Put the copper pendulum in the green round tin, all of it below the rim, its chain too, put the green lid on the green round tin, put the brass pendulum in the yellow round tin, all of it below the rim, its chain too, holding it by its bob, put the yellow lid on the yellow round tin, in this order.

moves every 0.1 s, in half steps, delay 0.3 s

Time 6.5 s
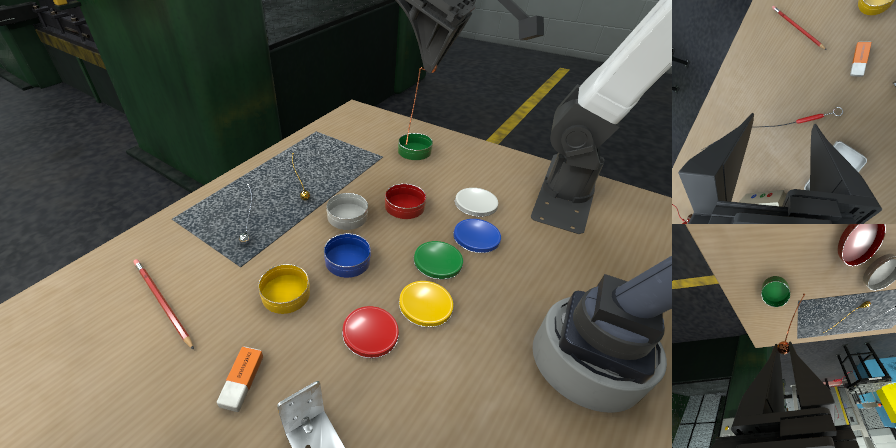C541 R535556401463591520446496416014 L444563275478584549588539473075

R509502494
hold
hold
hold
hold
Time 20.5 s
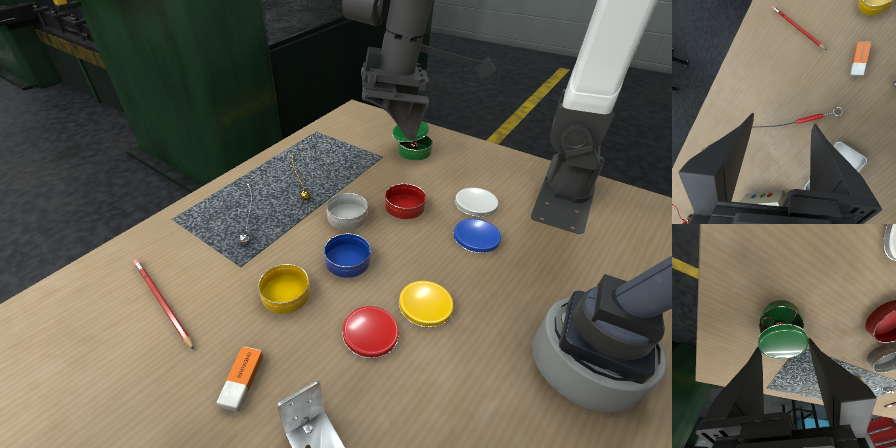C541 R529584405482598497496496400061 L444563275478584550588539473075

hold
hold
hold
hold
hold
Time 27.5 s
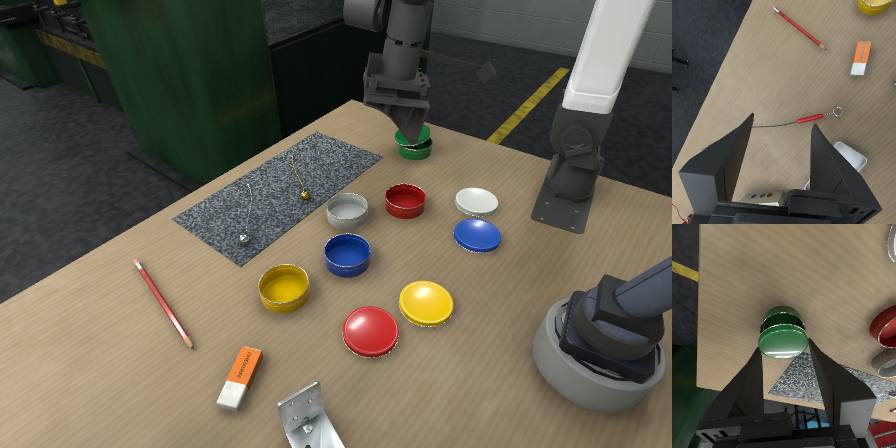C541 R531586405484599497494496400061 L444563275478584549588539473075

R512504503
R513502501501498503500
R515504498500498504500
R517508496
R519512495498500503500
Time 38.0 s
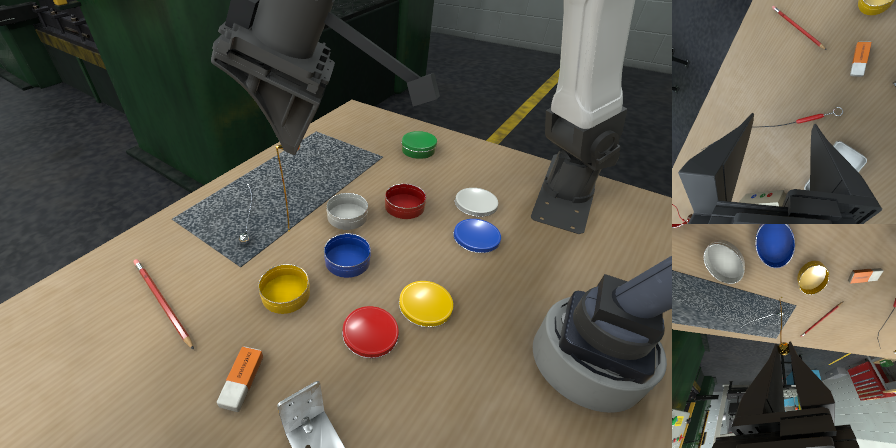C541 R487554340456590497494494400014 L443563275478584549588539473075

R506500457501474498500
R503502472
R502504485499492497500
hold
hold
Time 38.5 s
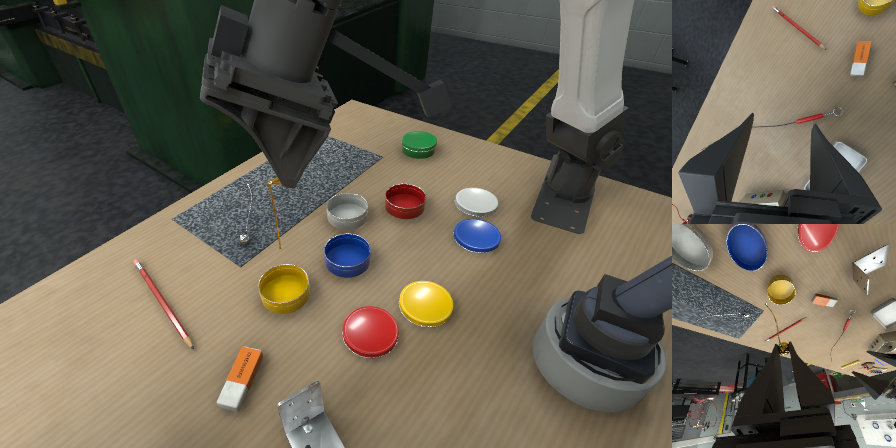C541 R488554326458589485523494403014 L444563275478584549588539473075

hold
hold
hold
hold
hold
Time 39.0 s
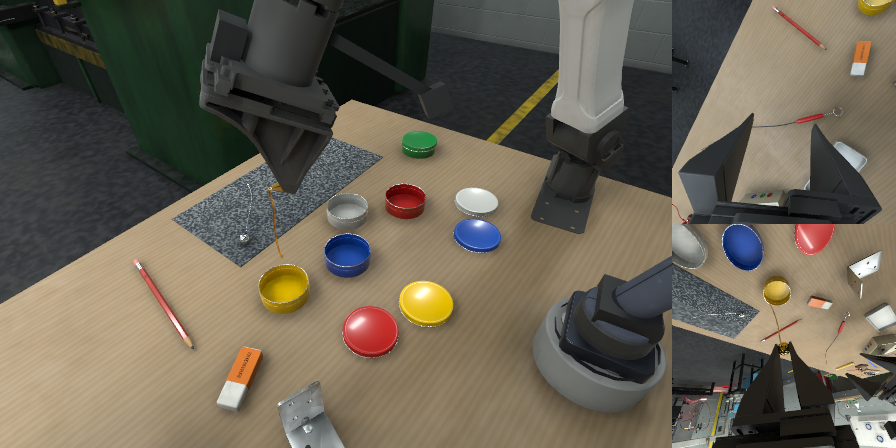C541 R488554325458589484525494403014 L444563275478584549588539473075

hold
hold
hold
hold
hold
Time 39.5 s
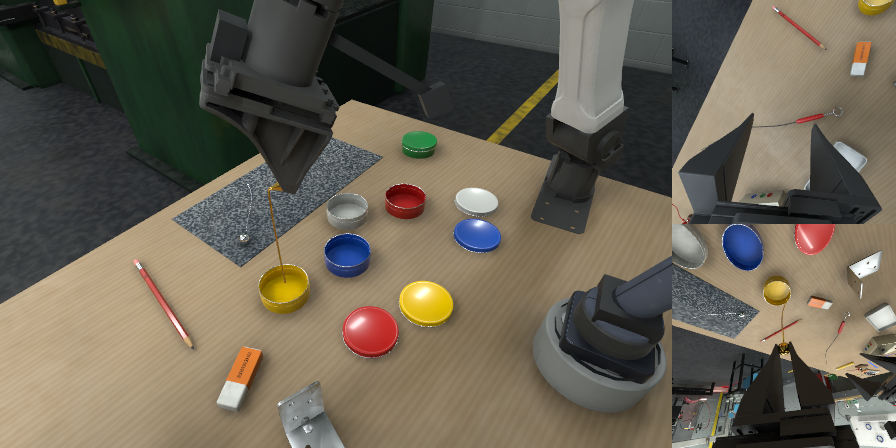C541 R488554325458589484525494403014 L444563275478584549588539473075

hold
hold
hold
hold
hold
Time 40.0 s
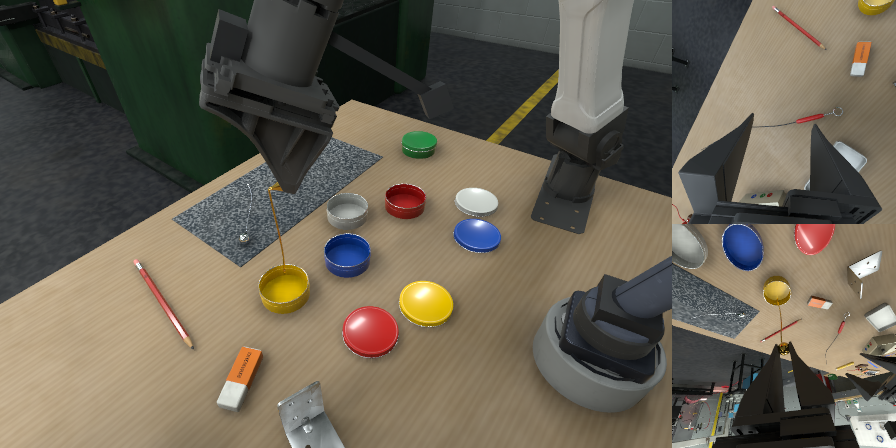C541 R488554325458589484525494403014 L444563275478584549588539473075

hold
hold
hold
hold
hold
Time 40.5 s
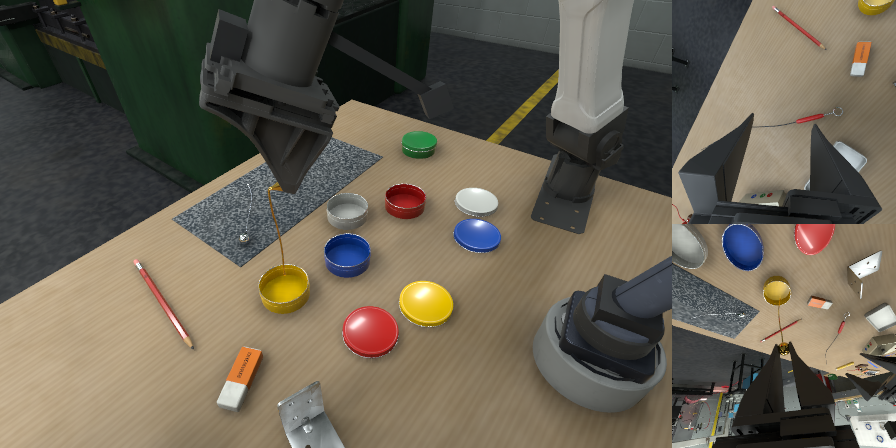C541 R488554325458589484525494403014 L444563275478584549588539473075

R502506497499498502500
R501514498498500503500
R500532500
R497542498
R489554498497500501500
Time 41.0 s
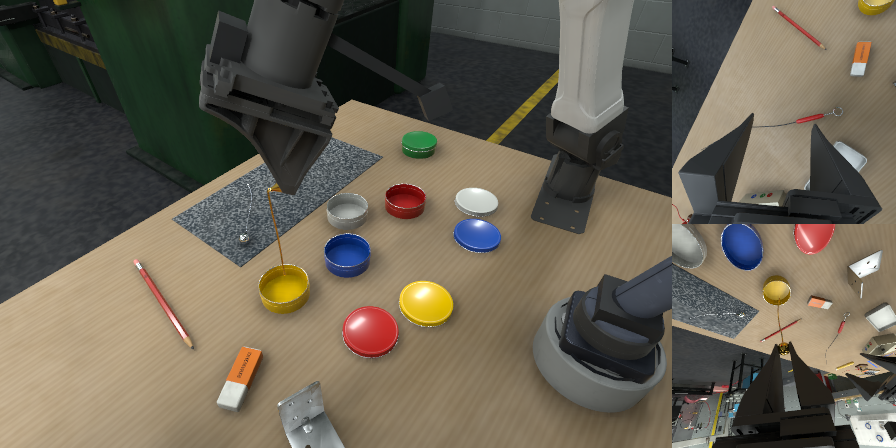C541 R488555324458589484525494403014 L444563275478584550588539473075

R481564500498498499500
R480570502499498497500
R483578504501498494500
R492584505
R493586503503500492500
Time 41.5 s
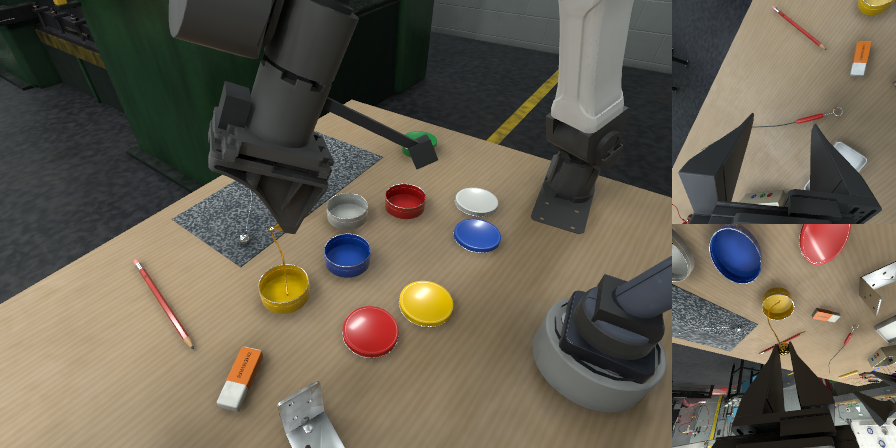C541 R486568325459590484525494403014 L444563275478584549588539473075

R493580503
R492572502499498494500
R496560502
R500550500
R501544498
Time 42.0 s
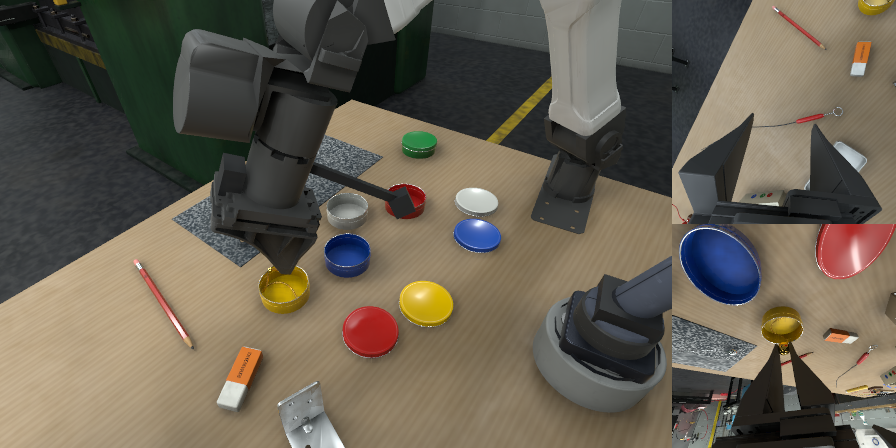C541 R483584325461591485524494403014 L444563275478584550588539473075

R501540498501498498511
R503530499
hold
R502516501
hold
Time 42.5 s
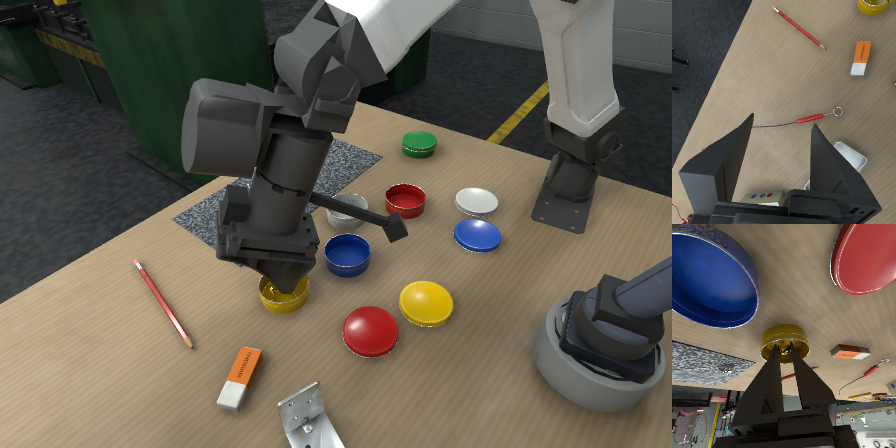C541 R483592325462591484525494403025 L444563275478584549588539473075

hold
R500482500500502500500
R501450503499504502506
R513424498499510502500
R529410492500518500513
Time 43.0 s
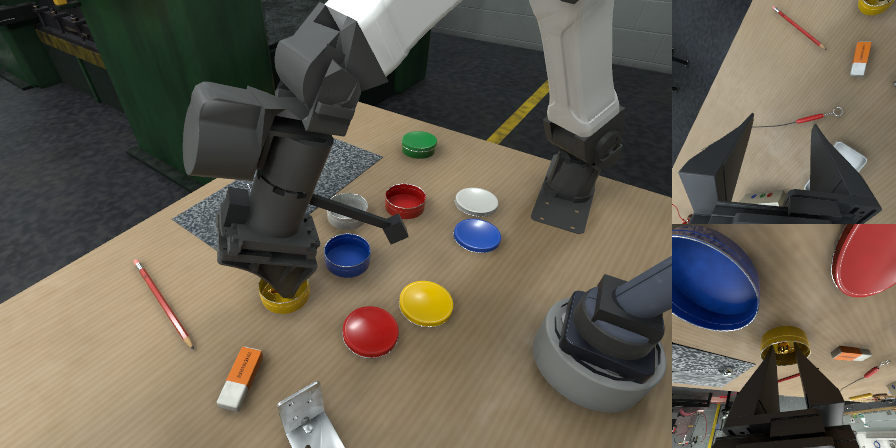C541 R483592325462591484525494403025 L444563275478584550588539473075

R553426495501528498500
R579456495500534496510
R595482495500538493500
R601494497502538489511
R602500495503538488500
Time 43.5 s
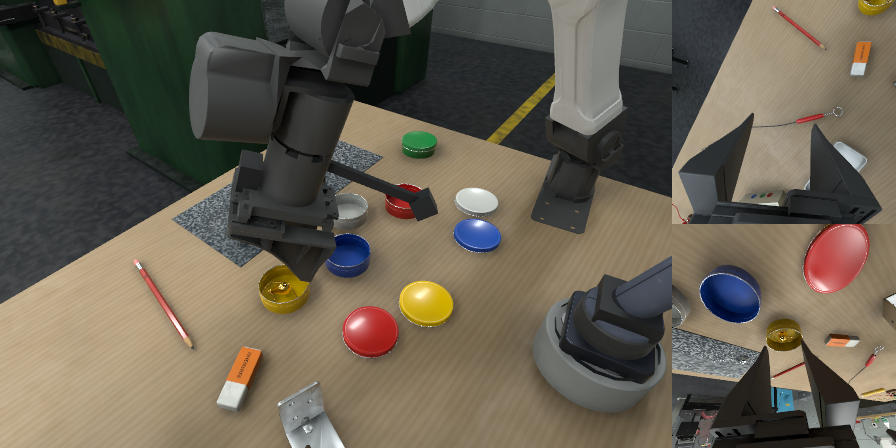C541 R491581325465593491511494401052 L444563275478584550588539473075

R605500494503538488510
R599500496503538488500
R590504495502538489500
R563520494501532491500
R535536493500522493500
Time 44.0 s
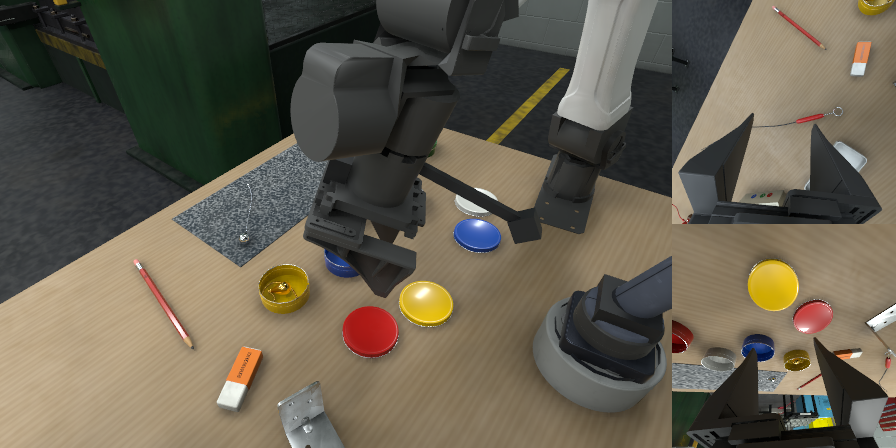C541 R514580321472596500479494402074 L444563275478584549588539473075

R514528497499512497500
hold
hold
hold
hold
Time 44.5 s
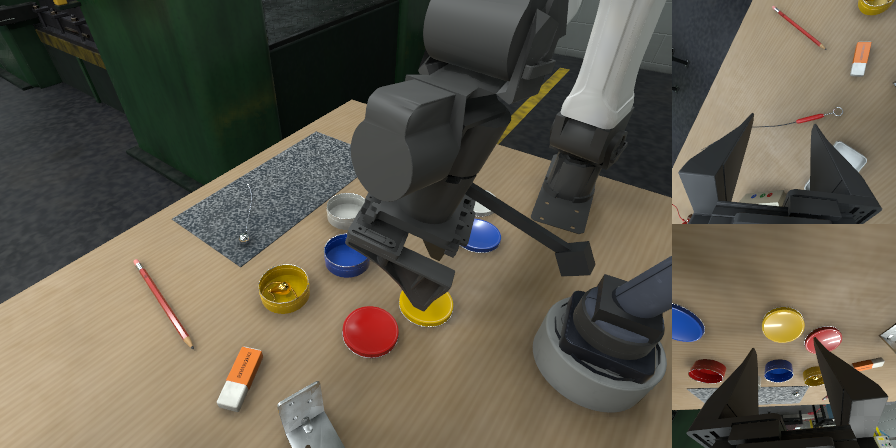C541 R524585319478597504460495409074 L444563275478584550588539473075

hold
hold
hold
hold
hold
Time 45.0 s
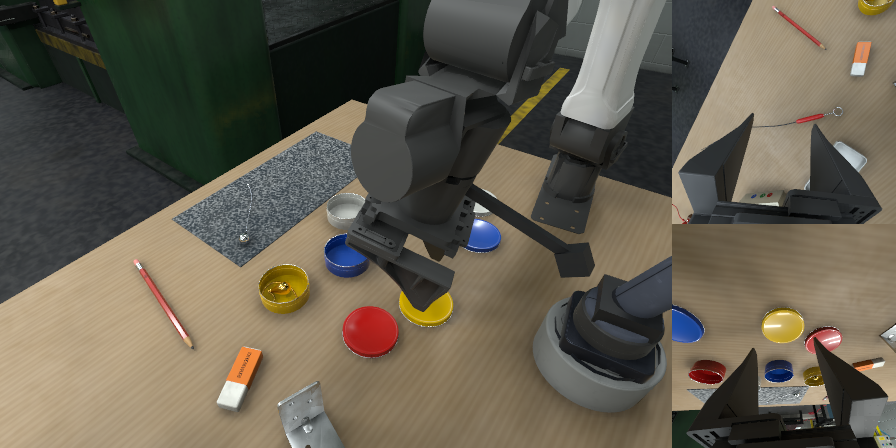C541 R524585319478597504460495409074 L444563275478584549588539473075

hold
hold
hold
hold
hold
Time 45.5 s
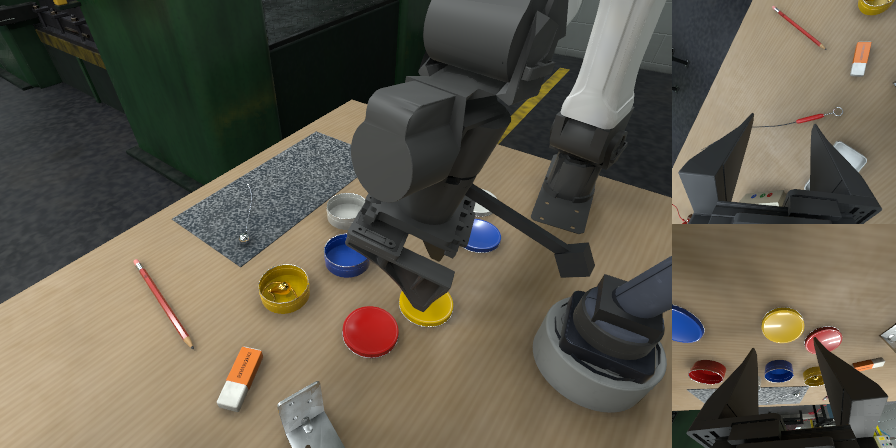C541 R524585319478597504460495409074 L444563275478584549588539473075

hold
hold
hold
hold
hold
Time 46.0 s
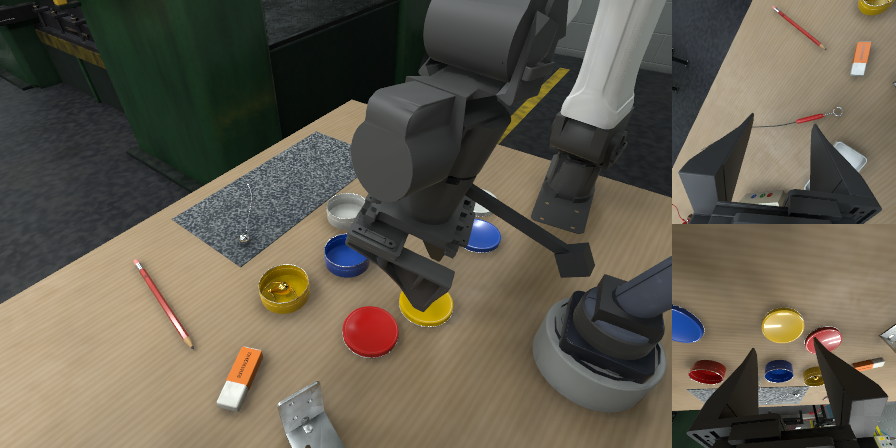C541 R524585319478597504460495409074 L444563275478584549588539473075

hold
hold
hold
hold
hold
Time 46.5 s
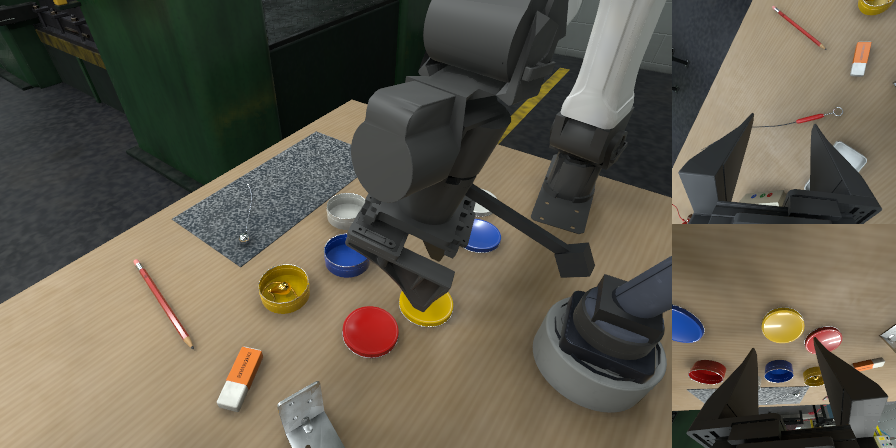C541 R524585319478597504460495409074 L444563275478584549588539473075

hold
hold
hold
hold
hold
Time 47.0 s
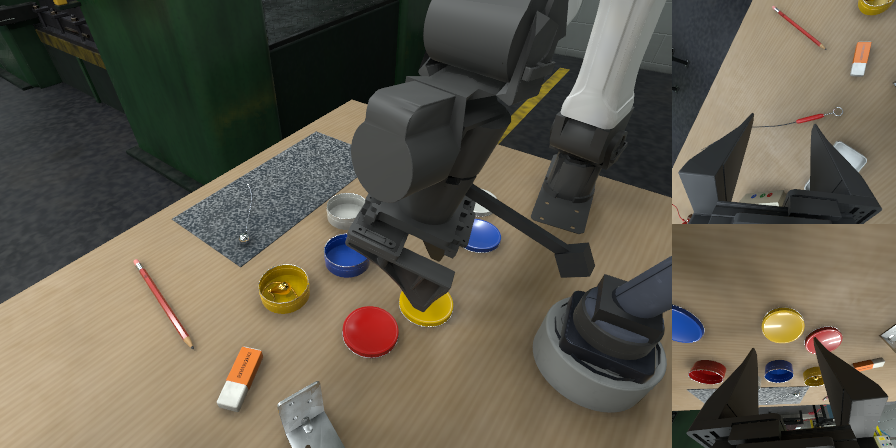C541 R524585319478597504460495409074 L444563275478584549588539473075

hold
hold
hold
hold
hold
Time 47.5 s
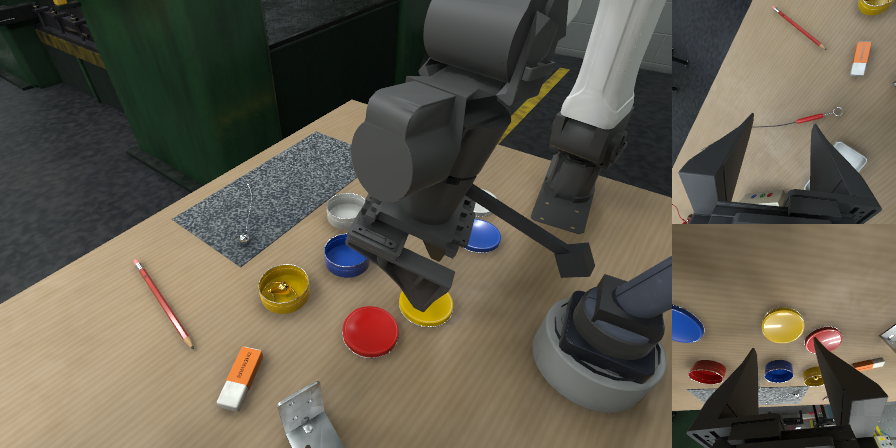C541 R525585319478597504460495409074 L444563275478584549588539473075

hold
hold
hold
hold
hold
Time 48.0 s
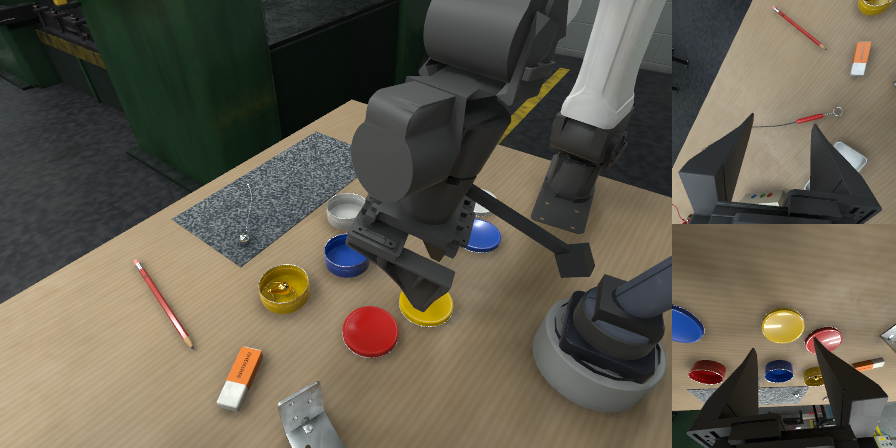C541 R525585319478597504460495409074 L444563275478584549588539473075

hold
hold
hold
hold
hold
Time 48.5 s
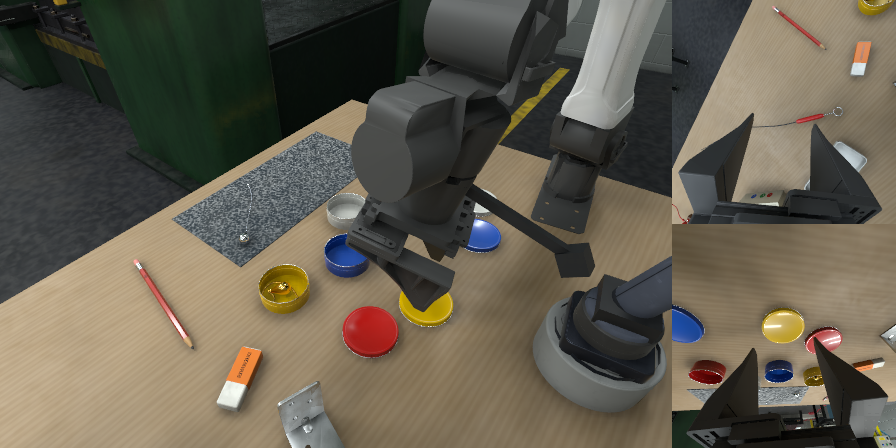C541 R525585319478597504460495409074 L444563275478584549588539473075

hold
hold
hold
hold
hold
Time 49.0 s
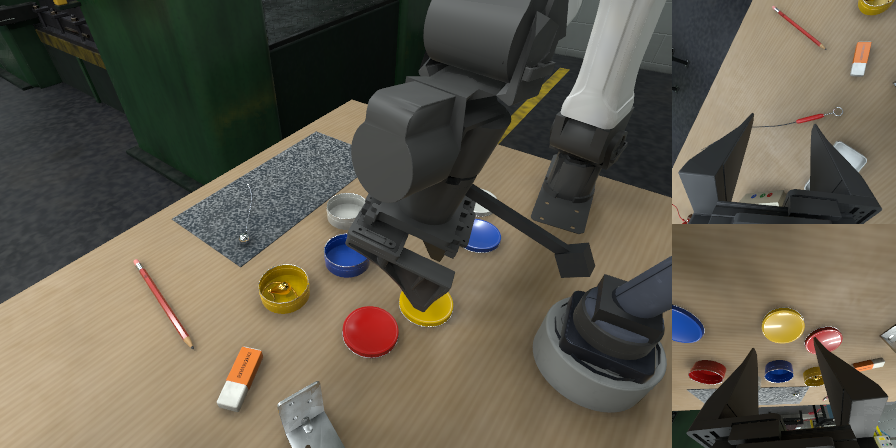C541 R525585319478597504460495409074 L444563275478584549588539473075

hold
hold
hold
hold
hold
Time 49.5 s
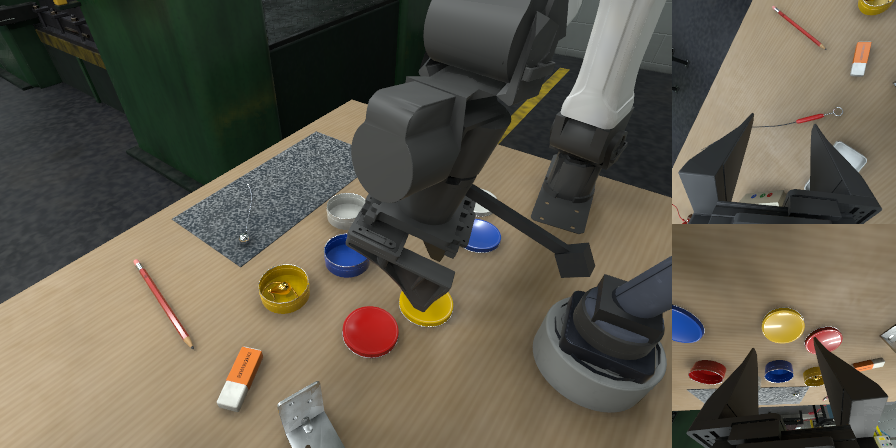C541 R525585319478597504460495409074 L444563275478584549588539473075

hold
hold
hold
hold
hold
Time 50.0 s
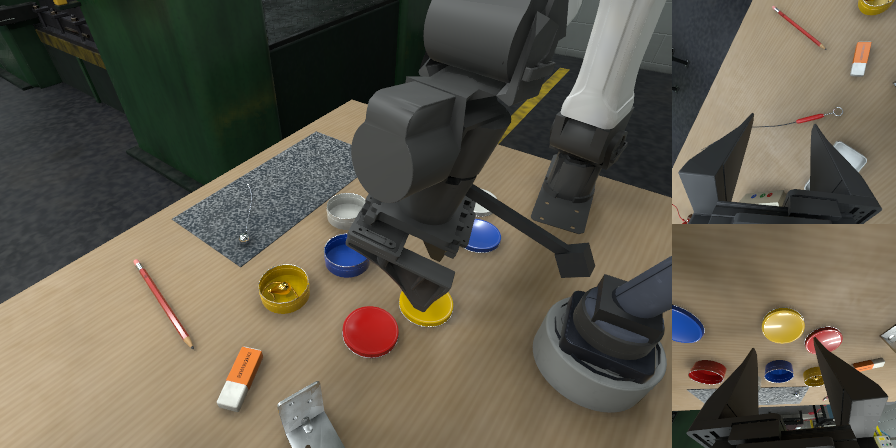C541 R525585319478597504460495409074 L444563275478584549588539473075

hold
hold
hold
hold
hold
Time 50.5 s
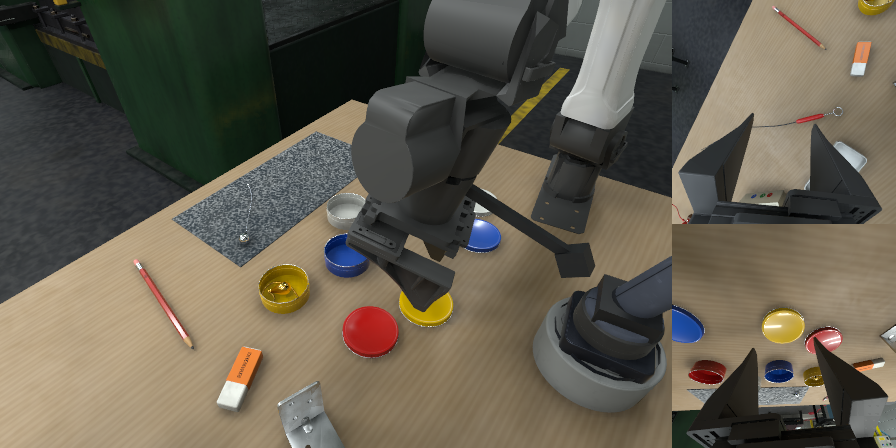C541 R525585319478598505460495409074 L444563275478584549588539473075

R502516501503500499500
R501524503
R501536503
R500546500
R500544500503500499500
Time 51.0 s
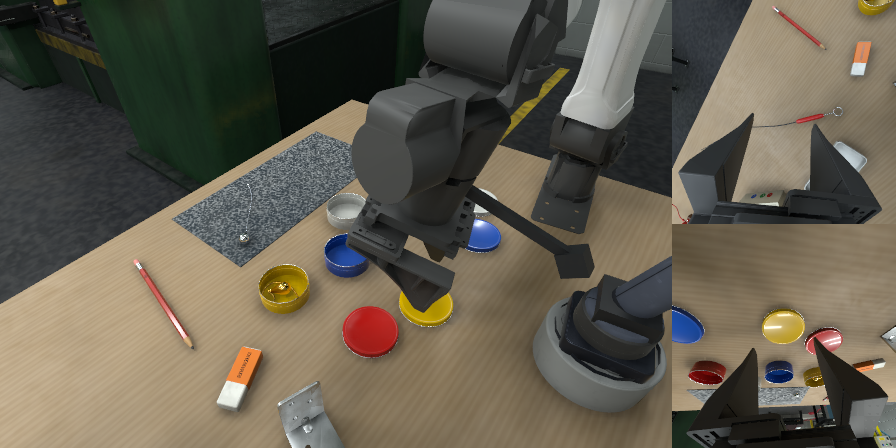C541 R525585320478597505460496408074 L444563275478584549588539473075

R501534503
R501522503
hold
hold
R502512504503500499460
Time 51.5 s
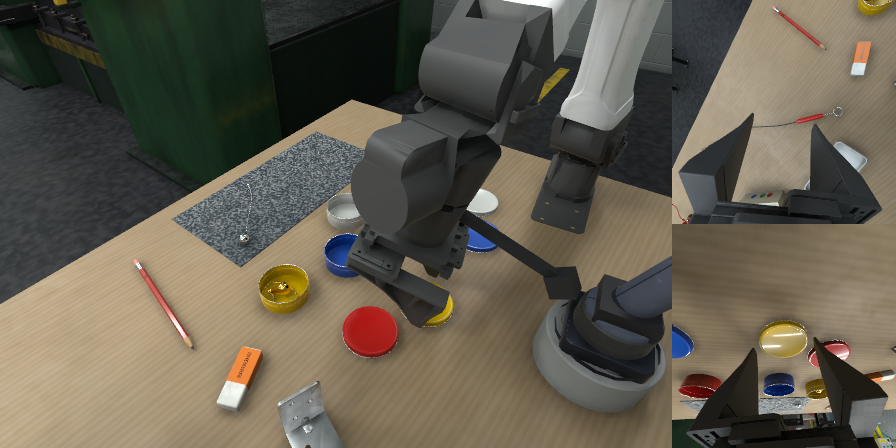C541 R524592319478597505460496409074 L444563275478584549588539473075

R502512504503500499460
R501512503503502499460
hold
hold
R501510503502500501490
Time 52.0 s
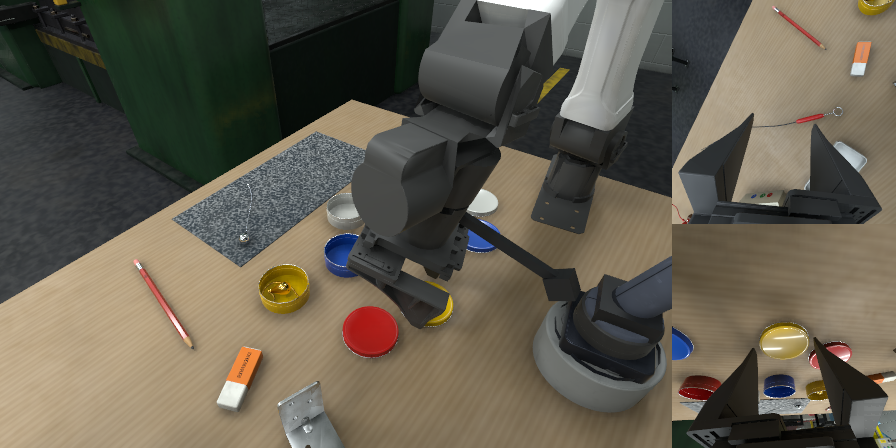C541 R525592319478598505460496409074 L444563275478584549588539473075

R501510503502500501490
R501510503503500499490
hold
hold
hold
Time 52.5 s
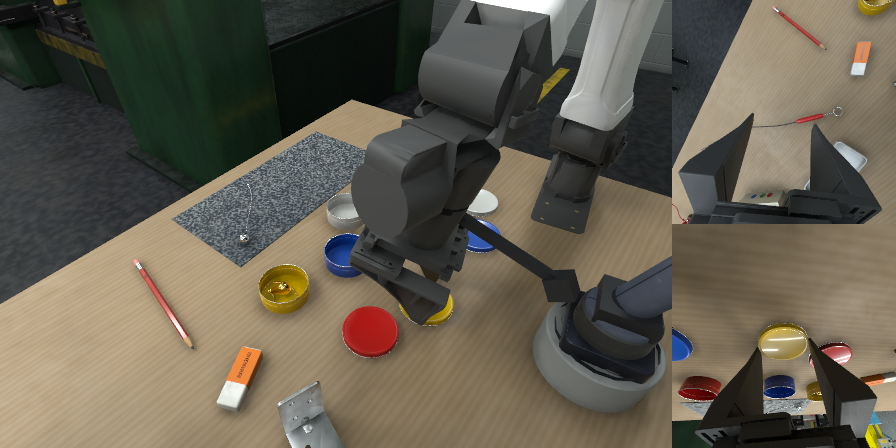C541 R525593319478598505460496409062 L444563275478584549588539473075

hold
hold
hold
hold
hold
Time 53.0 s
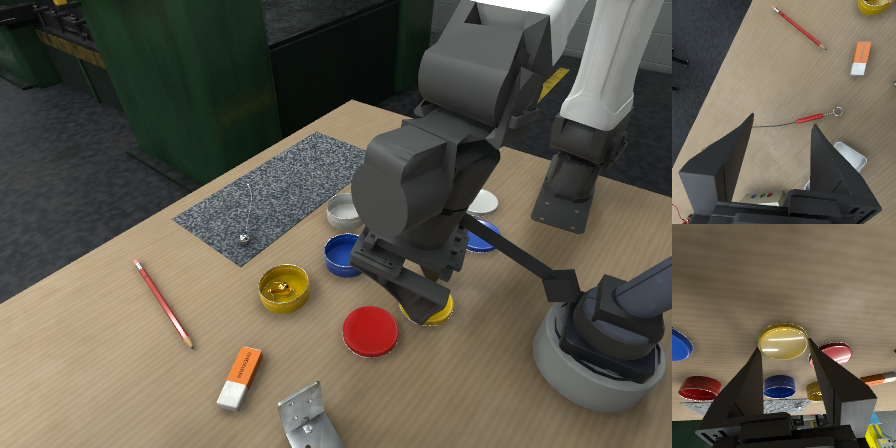C541 R525593319478598505460496409062 L444563275478584549588539473075

hold
hold
hold
hold
hold
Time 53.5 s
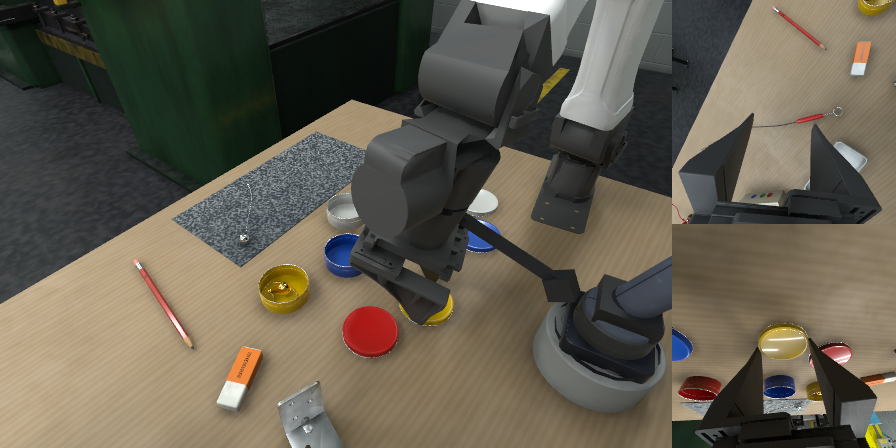C541 R525593319478598505460496409062 L444563275478584549588539473075

hold
hold
hold
hold
hold
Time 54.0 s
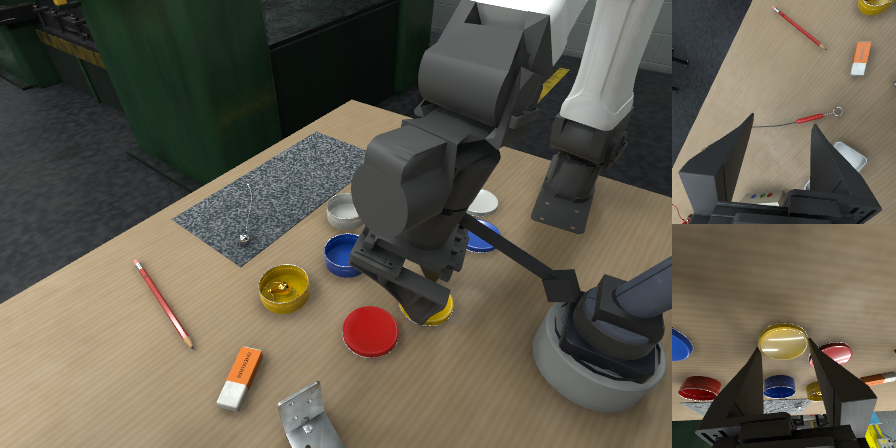C541 R525593319478598505460496409062 L444563275478584549588539473075

hold
hold
hold
hold
hold
